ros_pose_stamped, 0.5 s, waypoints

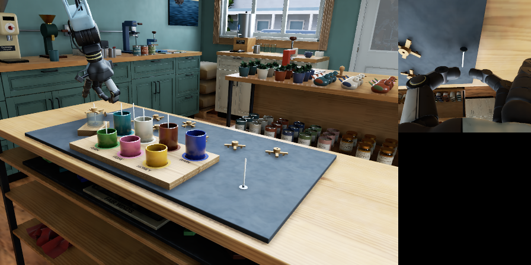R 778 368 76, 30 3 -95, 6 100 5, 17, tips 0 -21 158, 30 124 158, 0 19 160, -30 121 160. Camera -6 -642 365, 77 54 -32, 58 -81 3
pose: {position: {x: 0.7784, y: 0.3680, z: 0.0762}, orientation: {x: 0.034, y: 0.988, z: 0.022, w: 0.152}}
gripper: {position: 0.0166}
thumb: {thumb_x: 0.0000, thumb_y: -0.0210, thumb_z: 0.1578}
index: {index_x: 0.0303, index_y: 0.1240, index_z: 0.1577}
middle: {middle_x: 0.0000, middle_y: 0.0189, middle_z: 0.1603}
ring: {ring_x: -0.0303, ring_y: 0.1215, ring_z: 0.1599}

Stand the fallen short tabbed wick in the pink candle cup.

pose: {position: {x: 0.7879, y: 0.3717, z: 0.0467}, orientation: {x: 0.037, y: 0.988, z: 0.035, w: -0.147}}
gripper: {position: 0.0147}
thumb: {thumb_x: 0.0000, thumb_y: -0.0201, thumb_z: 0.1577}
index: {index_x: 0.0303, index_y: 0.1250, index_z: 0.1570}
middle: {middle_x: 0.0000, middle_y: 0.0179, middle_z: 0.1603}
ring: {ring_x: -0.0303, ring_y: 0.1251, ring_z: 0.1564}
